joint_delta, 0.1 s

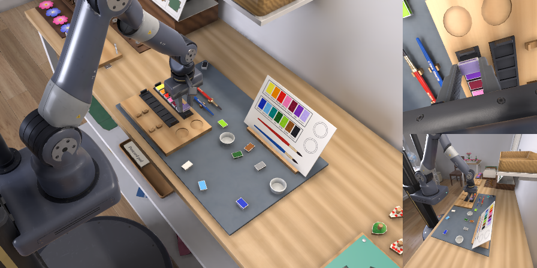R joints -8 42 97 0 41 97, 478 60 62, 0 0 -100, -100 -2 0, 29. Torso joints 512. Base. Camera -35 -754 1056, 37 53 -76, 81 -59 -1

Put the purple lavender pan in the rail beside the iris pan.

R499505500500495501494 B500500500
